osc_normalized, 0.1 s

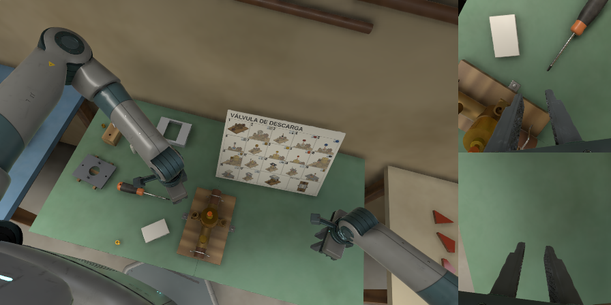R 427 -435 148, 0 0 -100, 99 -12 0, 31. L 393 59 133, 0 -1 -100, 64 77 0, 34. Base. Camera 165 -131 1037, 45 8 -89, 36 -93 10

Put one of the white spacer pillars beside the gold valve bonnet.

[0.000, 0.000, 0.000, 0.000, 0.000, 0.000, 0.52, 0.076, 0.123, -0.026, -0.002, 0.003, 0.082, 0.46, 0.000, 0.000, 0.000]
